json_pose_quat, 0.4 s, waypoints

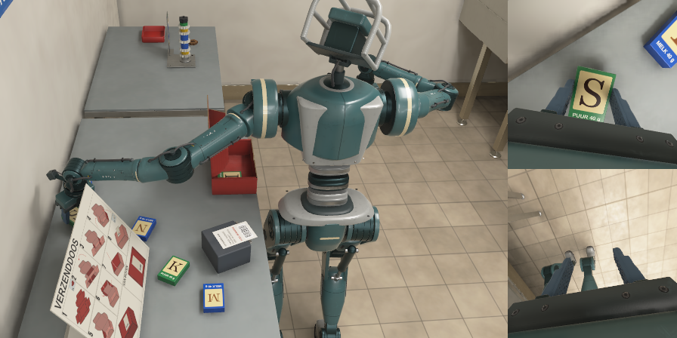R 433 -234 914, -2 -1 -100, 0 -100 1, 65. L -47 802 844, 17 20 -97, 74 -67 0, 57. Base. Camera -1298 399 1985, 78 -10 -61, -9 -99 4
{"right": {"position": [0.433, -0.234, 0.914], "rotation": [0.007, 1.000, -0.001, -0.009], "gripper": 0.065}, "left": {"position": [-0.047, 0.802, 0.844], "rotation": [0.055, -0.907, -0.401, -0.120], "gripper": 0.057}, "base": [0.000, 0.000, 0.000]}

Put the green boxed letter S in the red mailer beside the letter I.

{"left": {"position": [0.048, 0.685, 0.900], "rotation": [0.033, -0.917, -0.392, -0.073], "gripper": 0.055}}
